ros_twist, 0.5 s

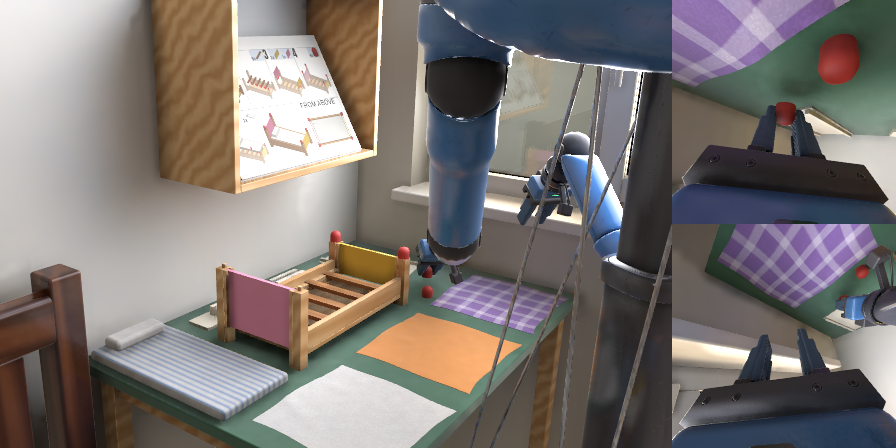R 484 -274 953, 57 -8 -82, 13 99 0, 38. L 665 -113 782, 69 -15 -71, 20 98 0, 25. Base. Camera -739 779 1399, 87 -39 -29, -41 -91 2

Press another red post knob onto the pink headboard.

right_twist: {linear: {x: 0.000, y: 0.000, z: 0.000}, angular: {x: 0.00, y: 0.00, z: 0.00}}
right_gripper: {position: 0.038}
left_twist: {linear: {x: -0.087, y: 0.018, z: 0.170}, angular: {x: 0.00, y: 0.00, z: 0.00}}
left_gripper: {position: 0.000}
cmd_vel: {linear: {x: 0.000, y: 0.000}, angular: {z: 0.000}}
